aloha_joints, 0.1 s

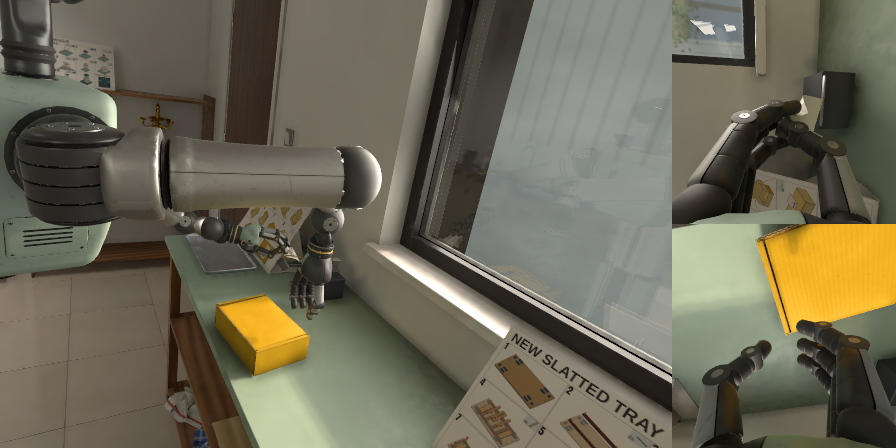R joints 95 23 -109 86 -72 9 77, 560 -113 158, -5 5 -100, 24 97 4, 29, tips 0 -24 145, 23 23 146, 0 23 147, -23 23 146. L joints 45 53 -81 87 20 3 65, 710 212 167, 84 -52 -17, -14 9 -99, 0, tips 0 2 141, 23 9 141, 0 -8 148, -23 5 141. Torso joints 834. Base. Camera -19 -787 669, 65 69 -31, 75 -64 15
[0.780, 0.930, -1.409, 1.512, 0.341, 0.050, 1.143, 0.00, 0.000, 0.002, 0.141, 0.023, 0.009, 0.141, 0.000, -0.008, 0.148, -0.023, 0.005, 0.141, 1.654, 0.407, -1.897, 1.498, -1.255, 0.159, 1.342, 0.23, 0.000, -0.024, 0.145, 0.023, 0.023, 0.146, 0.000, 0.023, 0.147, -0.023, 0.023, 0.146, 0.834, 0.000, 0.000, 0.000]

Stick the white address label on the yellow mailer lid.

[0.782, 0.932, -1.408, 1.513, 0.338, 0.052, 1.144, 0.00, 0.000, -0.012, 0.133, 0.023, 0.009, 0.141, 0.000, 0.018, 0.134, -0.023, 0.005, 0.141, 1.653, 0.407, -1.897, 1.497, -1.255, 0.159, 1.341, 0.24, 0.000, -0.024, 0.145, 0.023, 0.022, 0.146, 0.000, 0.022, 0.146, -0.023, 0.023, 0.147, 0.834, 0.000, 0.000, 0.000]
